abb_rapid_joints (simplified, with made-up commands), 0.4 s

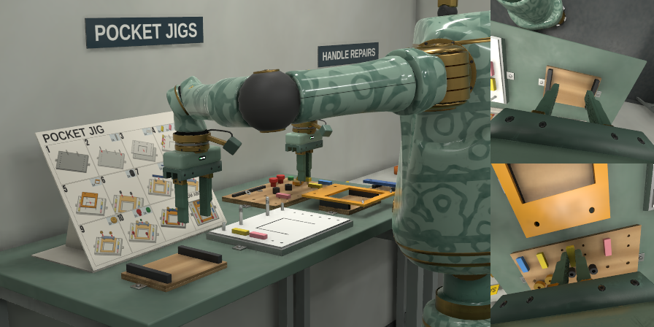R joints 86 69 -97 100 109 -89 79, 443 -404 64, 0 0 -100, 36 93 0, 13. L joints 91 50 -92 99 118 -103 61, 486 263 127, 0 0 -100, 35 94 0, 50. Torso joints 361. Base. Camera -39 1518 479, 31 -93 -19, -95 -32 -2
T_ROB_R: MoveAbsJ [85.6,69.3,-96.9,99.9,109.0,-88.6,78.8], v10, fine, tool0;
T_ROB_R: g_MoveTo 13.0;
T_ROB_L: MoveAbsJ [91.1,50.2,-91.7,99.4,118.3,-102.8,60.8], v10, fine, tool0;
T_ROB_L: g_MoveTo 49.9;
Set_torso [360.5];
Set_base [0.0,0.0,0.0];

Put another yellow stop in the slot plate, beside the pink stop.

T_ROB_R: MoveAbsJ [87.6,60.6,-98.5,110.2,107.7,-91.8,99.3], v300, fine, tool0;
T_ROB_R: g_MoveTo 9.1;
T_ROB_L: MoveAbsJ [91.1,50.2,-91.7,99.4,118.2,-102.7,60.7], v10, fine, tool0;
